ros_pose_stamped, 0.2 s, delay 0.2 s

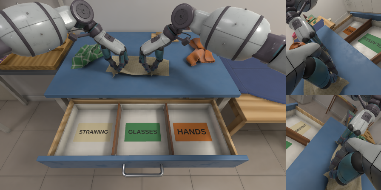R 759 -38 167, 0 0 -100, 6 100 0, 0, tips 21 50 151, 29 66 154, 6 66 152. L 766 124 166, 0 0 -100, 13 99 0, 0, tips 21 -54 151, 30 -66 153, 6 -66 153. Base. Head 0 50. Camera 230 0 598, 64 0 -77, 0 -100 0
right_pose: {position: {x: 0.7589, y: -0.0378, z: 0.1668}, orientation: {x: 0.030, y: 1.000, z: -0.001, w: 0.001}}
right_gripper: {position: 0.0000}
right_thumb: {thumb_x: 0.0206, thumb_y: 0.0504, thumb_z: 0.1510}
right_index: {index_x: 0.0294, index_y: 0.0665, index_z: 0.1535}
right_middle: {middle_x: 0.0062, middle_y: 0.0658, middle_z: 0.1523}
left_pose: {position: {x: 0.7658, y: 0.1238, z: 0.1660}, orientation: {x: -0.065, y: -0.998, z: 0.002, w: 0.001}}
left_gripper: {position: 0.0000}
left_thumb: {thumb_x: 0.0210, thumb_y: -0.0538, thumb_z: 0.1507}
left_index: {index_x: 0.0296, index_y: -0.0664, index_z: 0.1534}
left_middle: {middle_x: 0.0063, middle_y: -0.0656, middle_z: 0.1530}
base: {forward: 0.0000, left: 0.0000, turn_left: 0.000}
head: {pan: -0.001, tilt: 0.874}

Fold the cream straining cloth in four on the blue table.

right_pose: {position: {x: 0.8133, y: -0.0454, z: 0.2033}, orientation: {x: 0.035, y: 0.999, z: -0.001, w: 0.001}}
right_thumb: {thumb_x: 0.0234, thumb_y: 0.0610, thumb_z: 0.1471}
right_index: {index_x: 0.0292, index_y: 0.0589, index_z: 0.1503}
right_middle: {middle_x: 0.0063, middle_y: 0.0641, middle_z: 0.1515}
left_pose: {position: {x: 0.8243, y: 0.1153, z: 0.2002}, orientation: {x: -0.054, y: -0.999, z: 0.003, w: 0.000}}
left_thumb: {thumb_x: 0.0226, thumb_y: -0.0623, thumb_z: 0.1474}
left_index: {index_x: 0.0294, index_y: -0.0589, index_z: 0.1506}
left_middle: {middle_x: 0.0058, middle_y: -0.0634, middle_z: 0.1516}
base: {forward: 0.0001, left: 0.0000, turn_left: 0.000}
head: {pan: -0.001, tilt: 0.873}
